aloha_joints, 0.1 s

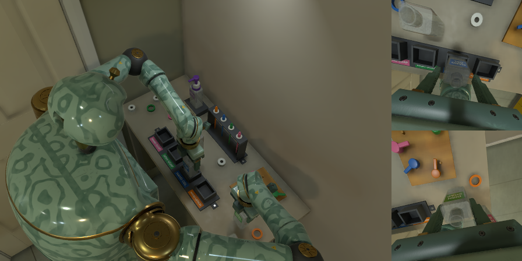R joints 91 52 -118 119 -130 76 -123, 366 -239 930, 1 0 -100, -12 -99 0, 55. L joints 85 17 -109 107 100 -86 113, 356 31 939, 0 0 -100, -11 -99 0, 71. Torso joints 415. Base. Camera -29 -461 2025, 37 44 -82, 76 -65 -1
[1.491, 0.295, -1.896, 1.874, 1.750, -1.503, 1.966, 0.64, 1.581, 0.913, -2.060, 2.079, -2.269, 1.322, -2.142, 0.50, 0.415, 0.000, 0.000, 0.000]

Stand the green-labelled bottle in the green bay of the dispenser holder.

[1.564, 0.322, -1.854, 1.894, 1.856, -1.550, 1.825, 0.64, 1.644, 0.849, -2.016, 2.125, -2.226, 1.412, -2.099, 0.45, 0.415, 0.000, 0.000, 0.000]
